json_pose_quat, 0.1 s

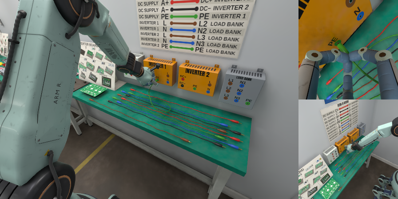R 604 115 123, 70 -11 -71, -71 -20 -67, 0, tips 0 -5 131, 8 5 133, -9 4 133. Camera -2 -275 519, 66 47 -58, 55 -84 -6
{"arm": {"position": [0.604, 0.115, 0.123], "rotation": [0.201, -0.702, 0.601, -0.325], "gripper": 0.000, "thumb": [0.000, -0.005, 0.131], "index": [0.008, 0.005, 0.133], "middle": [-0.009, 0.004, 0.133]}}

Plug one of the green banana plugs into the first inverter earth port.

{"arm": {"position": [0.612, 0.115, 0.124], "rotation": [0.202, -0.702, 0.601, -0.325], "gripper": 0.003, "thumb": [0.000, 0.004, 0.123], "index": [-0.011, -0.006, 0.116], "middle": [0.010, -0.005, 0.118]}}
